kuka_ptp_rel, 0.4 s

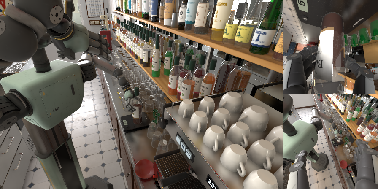R joints 150 39 -122 89 42 84 -125, 382 -44 697, -36 71 -60, 86 50 7, 126, tips 0 -75 145, 23 74 147, 0 74 147, -23 74 147. L joints 93 137 -118 134 -31 12 -37, 319 424 151, 69 -36 -62, 47 89 0, 65, tips 0 43 145, 23 -39 147, 0 -40 146, -23 -37 146. Torso joints 905. Camera 776 -425 850, -38 77 -52, 90 44 0

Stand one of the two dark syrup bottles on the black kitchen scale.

R: PTP_REL {A1 0.51, A2 -0.09, A3 -1.20, A4 0.69, A5 0.26, A6 -0.64, A7 -0.59}
L: PTP_REL {A1 0.22, A2 -1.01, A3 -3.21, A4 -1.45, A5 2.09, A6 -0.46, A7 -1.84}
L: GRIP(50.8)
SET_torso({t1 4.4})
